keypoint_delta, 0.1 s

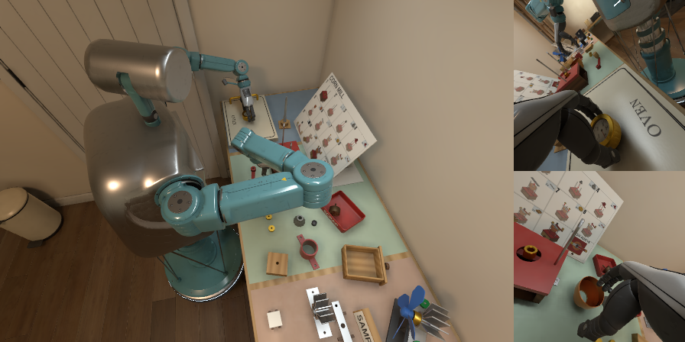R 46 758 515, 0 100 0, 98 0 -21, 72, tips 15 3 124, 21 90 125, 4 90 126. L -78 836 963, -1 100 1, -38 -1 92, 66, tips 15 -6 124, 22 -87 125, 4 -87 126. Base. Camera 1666, -3 81 59, 100 4 0

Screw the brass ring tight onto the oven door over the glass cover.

R500500500504500499495500501t500500500i500500500m500500500 L499500500466501477537499518t500501500i499500500m500500500 B500500500
